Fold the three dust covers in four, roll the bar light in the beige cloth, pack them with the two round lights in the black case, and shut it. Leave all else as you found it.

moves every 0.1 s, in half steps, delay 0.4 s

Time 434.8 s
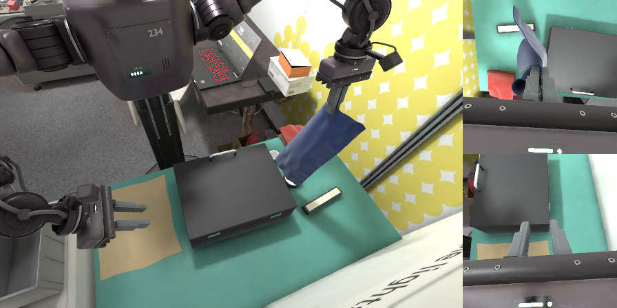C555 R459630297566571525536500407028e349569324 L569599356508598481407500464003e553540442

hold
hold
hold
hold
hold
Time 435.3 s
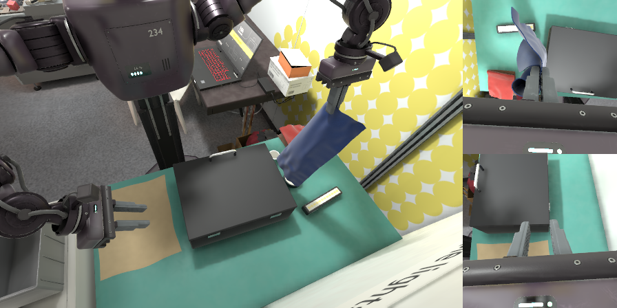C555 R459630297566571525536500407028e349569324 L569599356508598481407500464003e553540442

hold
R497508503e506508497 L499506501e500508494
R497522503e506524497 L499522501e500522494
R499536501e506536497 L500538503e501536496
R499548501e507542496 L500548503e503542497
R499546501e507540496 L497546503e501540496
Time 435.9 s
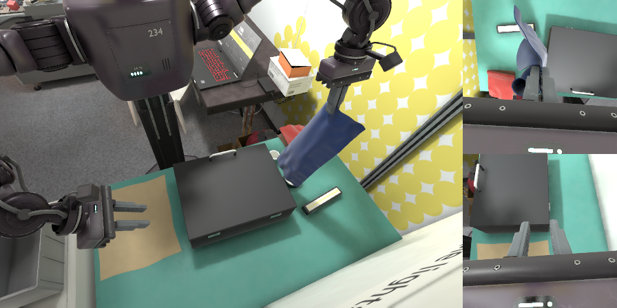C555 R459630297566571525536500407028e349569324 L569599356508598481407500464003e553540442

R499536501e506538497 L497538503e498536496
R497534503e506538497 L497534503e498536496
R497536503e506538497 L497534503e500536494
R499536501e506538497 L497534503e500536494
R499534501e506536497 L499534501e498534493
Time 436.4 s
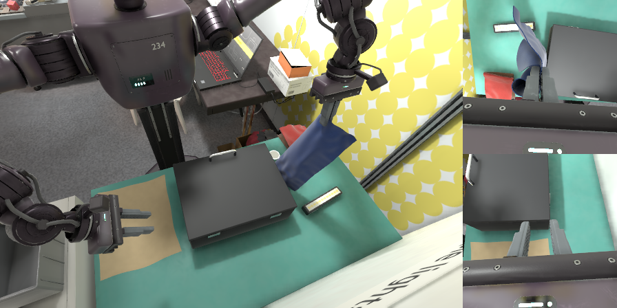C555 R459642297566571525536500407028e349579324 L569611356508598481407500464003e554549442

R500524503e504534498 L499524501e496530493
R500510503 L499510501e496516493
hold
hold
hold
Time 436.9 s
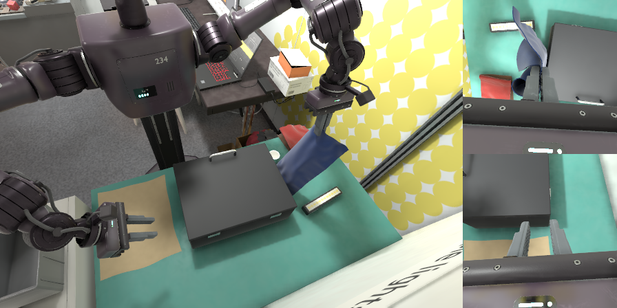C555 R458652297566571525536500407028e349589324 L569621356508598481407500464003e554560442

R499500501
hold
hold
hold
hold
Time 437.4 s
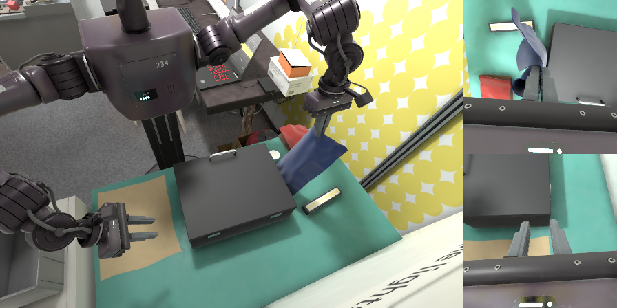C555 R459652297566571525536500407028e349592324 L569621356508598481407500464003e553562442

L490498499500500497500
L479500494
L466502487501500496500
L458502483504500493500
L454504482503500491500
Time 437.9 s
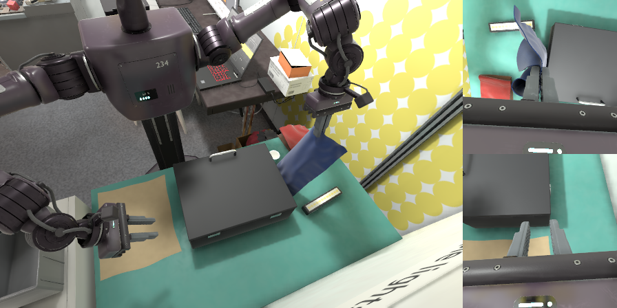C555 R459652297566571525536500407028e349592324 L568621355508598481407501464003e553562442

L454506482501500493500
L458506483503500494500e483480468
L458508483503500494500e482478467
L459510486501500493500
L459510486501500493500
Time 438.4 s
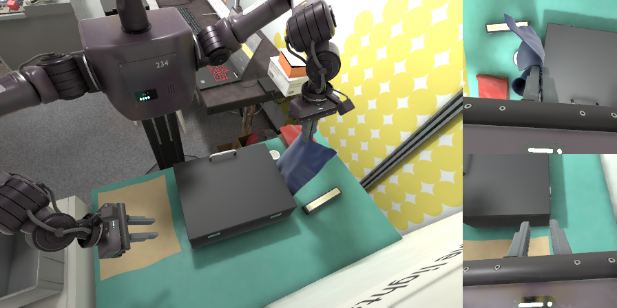C555 R458653297566571525536500407028e349592324 L558622351514598483407507464003e551559437

L459510486503500494500
L457512487503500494500
L457514487503500494500
L459516489503500494500
L459520489501500496500e479490461
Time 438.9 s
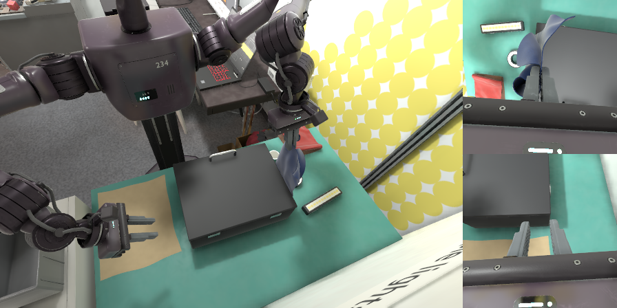C555 R458653297566571525536500407028e349592324 L547625346520597485408514464003e548555430

L460522487501500496500
L461522489503500494500
L461524489503500494500
L463524490500500494500
L464526491501500496500
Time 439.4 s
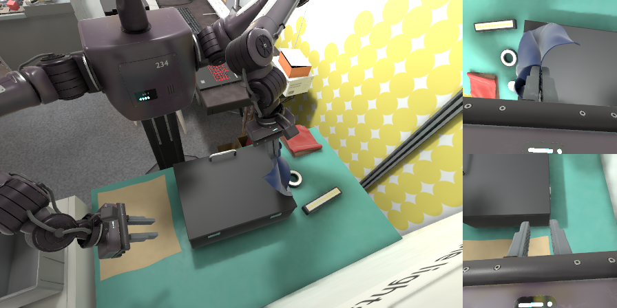C555 R458653297566571525536500407028e349592324 L534631341526596488409520464003e542551418

L464528491
L466530490
L469536493499500501500e488508466
L470538491497500503500e491510469
L470538491e493516469
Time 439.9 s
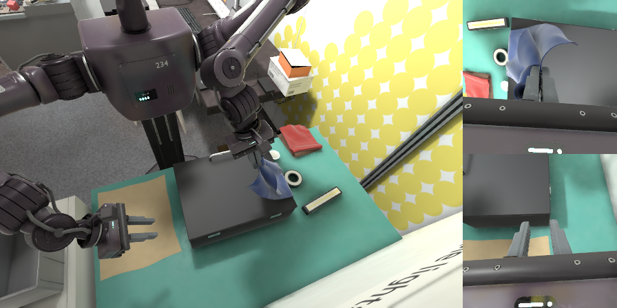C555 R458653297566571525536500407028e349592324 L524638337530595490410525464003e537551407

L470538494499500504500e493518469
L469534493499500504500
L467530491499500504500
L464524488497502506500
L463518487495500509500
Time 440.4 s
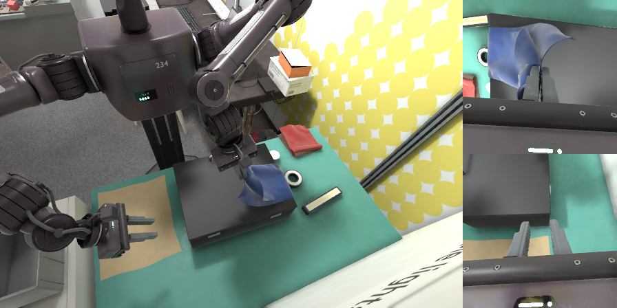C555 R458653297566571525536500407028e349592324 L515649334528595489410523464003e534554399

L457514487496500510500
L456510486496500510500e502526474
L463506487496500510500e512534476
L474504492496500507500e512532481
L487502499e505520489
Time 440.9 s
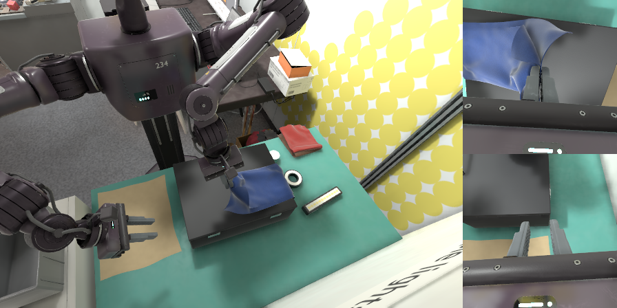C555 R458653297566571525536500407028e349592324 L506655330523596487408517464003e533558393

hold
hold
hold
hold
hold
